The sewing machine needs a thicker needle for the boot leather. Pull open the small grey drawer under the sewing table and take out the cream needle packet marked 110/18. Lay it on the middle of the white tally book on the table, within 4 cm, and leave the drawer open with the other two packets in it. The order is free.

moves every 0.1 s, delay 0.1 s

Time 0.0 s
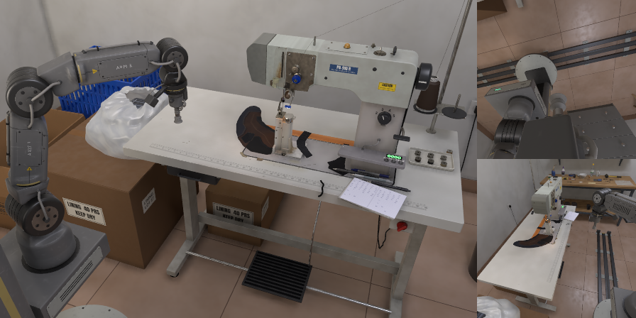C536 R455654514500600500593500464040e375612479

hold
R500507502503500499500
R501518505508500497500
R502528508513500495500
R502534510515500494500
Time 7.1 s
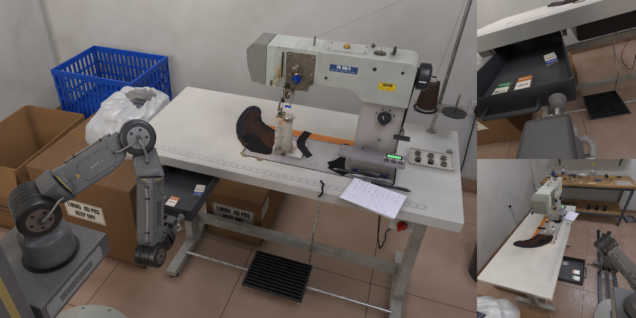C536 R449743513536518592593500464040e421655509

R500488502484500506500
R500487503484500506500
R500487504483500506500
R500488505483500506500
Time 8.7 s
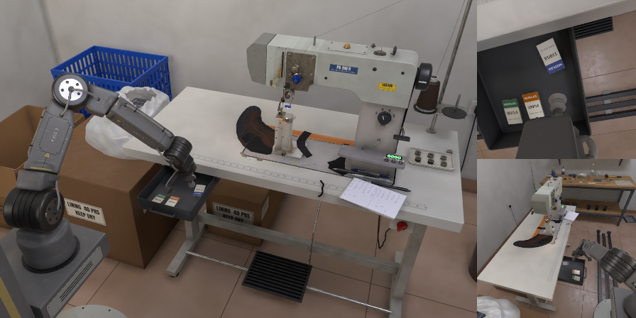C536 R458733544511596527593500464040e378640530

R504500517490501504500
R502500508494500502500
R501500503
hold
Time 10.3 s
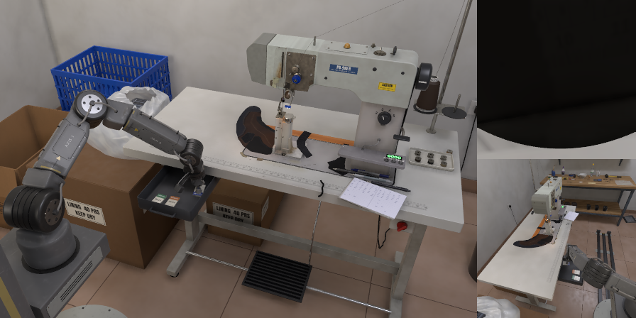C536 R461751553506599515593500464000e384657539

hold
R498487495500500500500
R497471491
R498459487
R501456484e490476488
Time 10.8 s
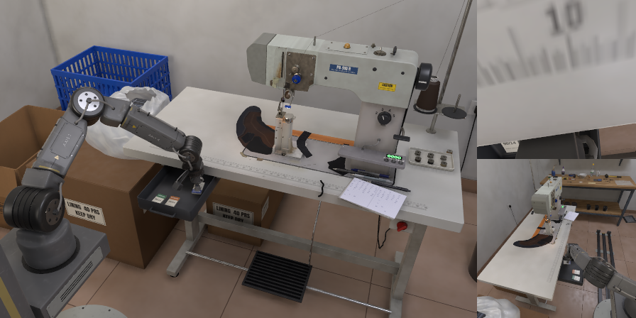C536 R460743550506599515593500464000e381649535

R509456480e497481488
R516459478e504484486
R520460476e509486486
R521462476
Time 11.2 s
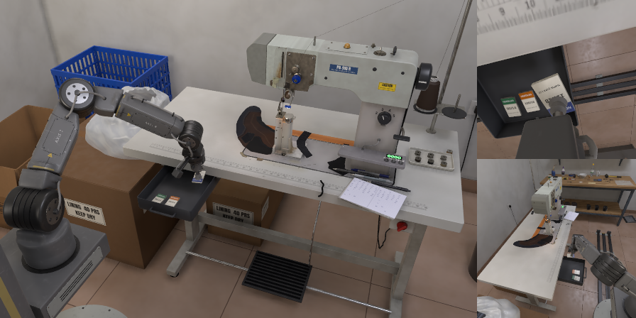C536 R465724541506599515593500464000e382641529

R518469480
R513477485
R507487492
hold
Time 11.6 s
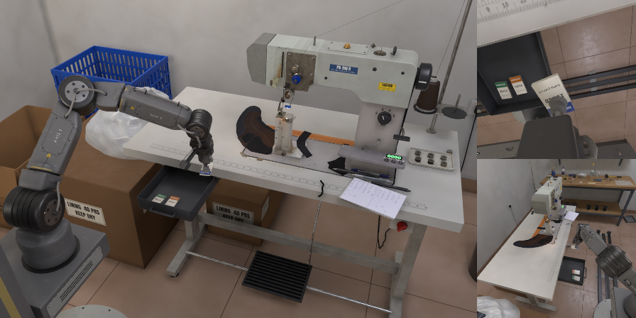C536 R472711533506599515593500464000e385638525

hold
hold
B500498500
B500492500
B500483500
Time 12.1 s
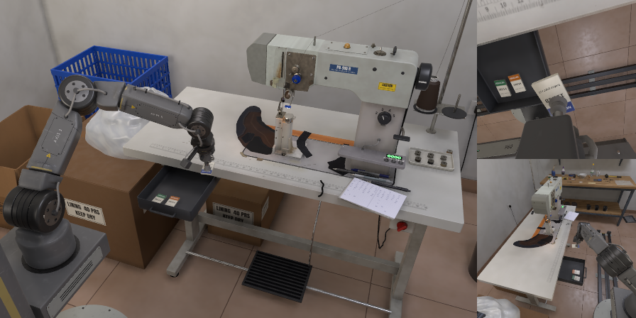C536 R473711533506599515593500464000e386638524

B500474500
B500465500
B500458500
B500451499
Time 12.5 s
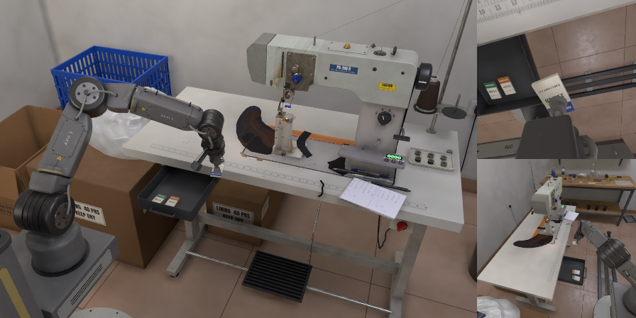C536 R484711528506599514593500464000e400638519

B500445499
B500441500
B500438500
B500434500
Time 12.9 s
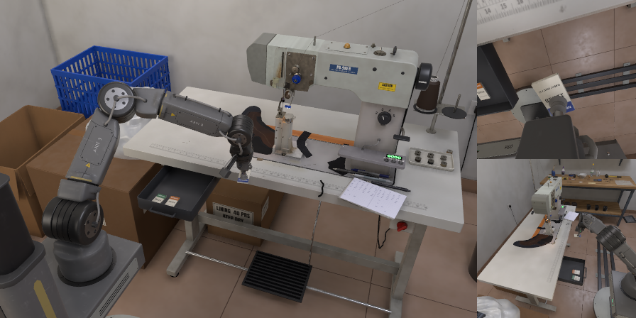C536 R508711519506599515593500464000e425638510

B500432499
B500432499
B500434500
B500436500
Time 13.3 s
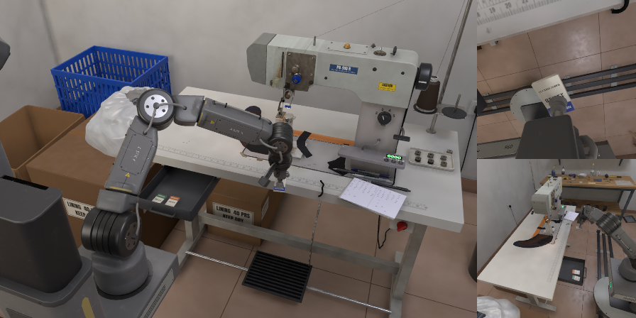C536 R537711507506599515593500464000e453638498

B500439499
B500443499
B500448500
B500454500
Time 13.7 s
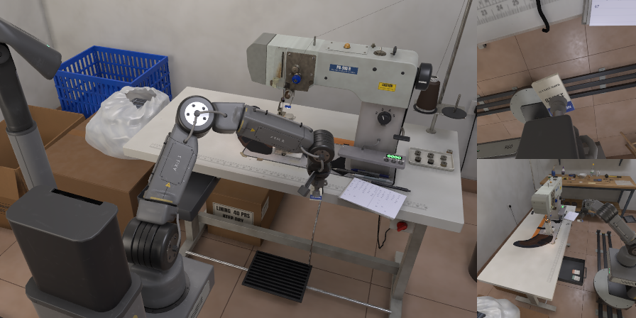C536 R562711497506599515593500463000e477638489

B500461500
B500469500
B500478500
B500487500
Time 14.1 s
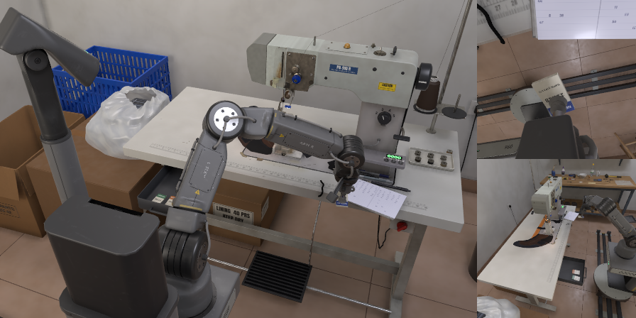C536 R577711491506599515593500463000e491638484

B500495500
hold
hold
R512501509
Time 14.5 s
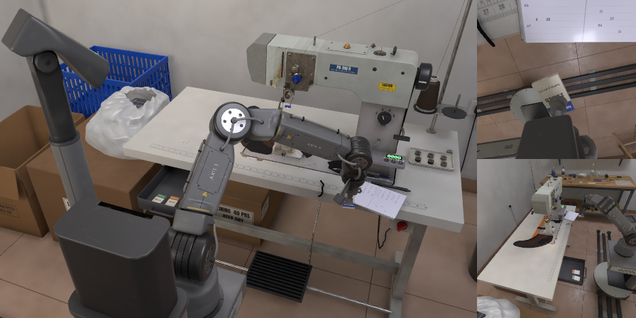C536 R579711491506599515593500463000e492638483

R525502520
R534504527
R538504529
R540506531e538536502
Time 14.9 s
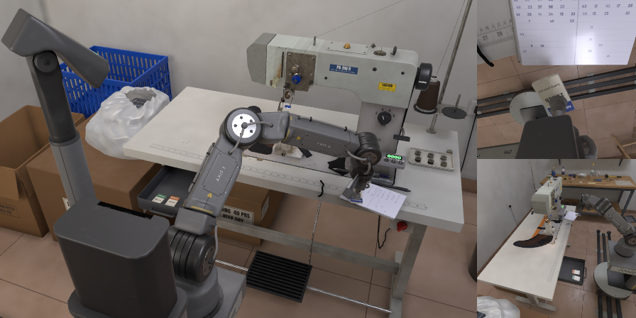C536 R591712500505599514593500463000e505648485

R538510529
R527519521
R516524512
R507521507
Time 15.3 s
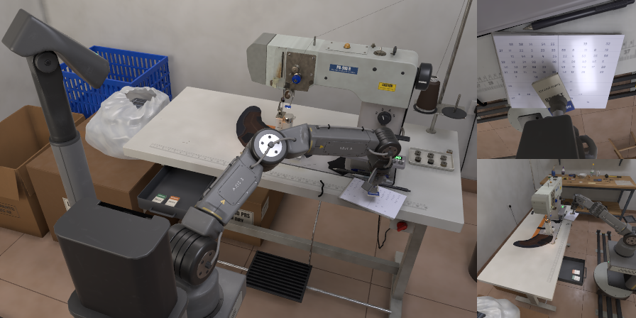C536 R605718510505599514593500463000e518662484

R502515502
R500507500
hold
hold
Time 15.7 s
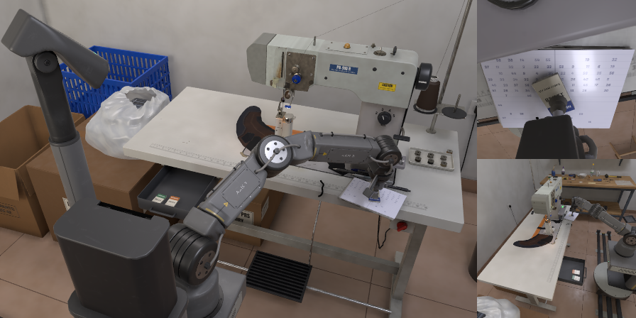C536 R606723511506599514593500463000e519664484

R500502500500499500530
hold
hold
hold
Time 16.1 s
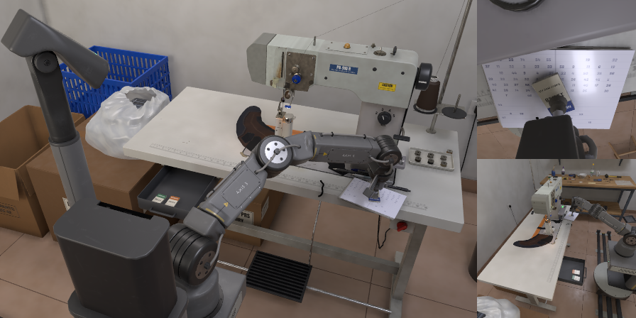C536 R606723511505599514593500464040e519664484

hold
hold
R499492499
R498476498
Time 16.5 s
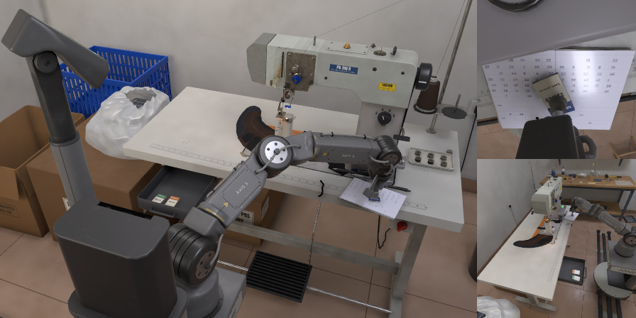C536 R606723511506599514593500464040e518663484

R491464493
R481461484e476469502
R471466476e466464503
R464475471e461462499
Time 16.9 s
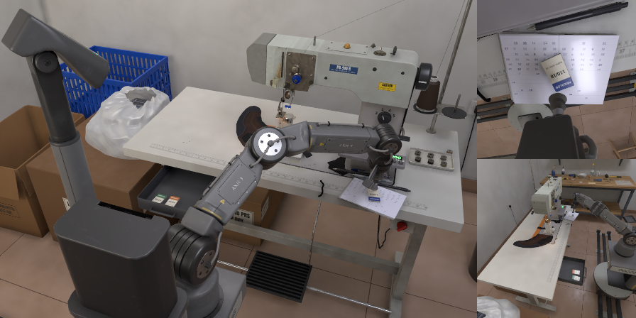C536 R600708506506599515593500464040e509651484

R464482471e463466496
R470486475e470473494
R480491483
hold
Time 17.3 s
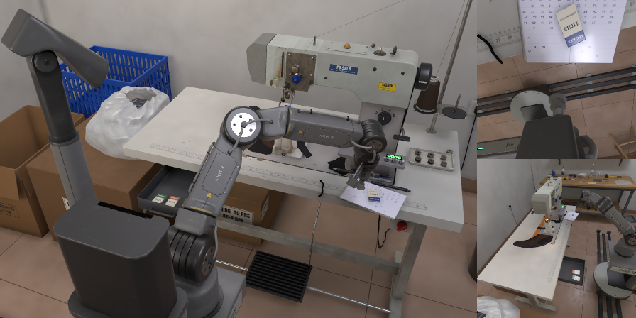C536 R585700495506599515593500464040e496638482

R499500499
hold
hold
R500500500
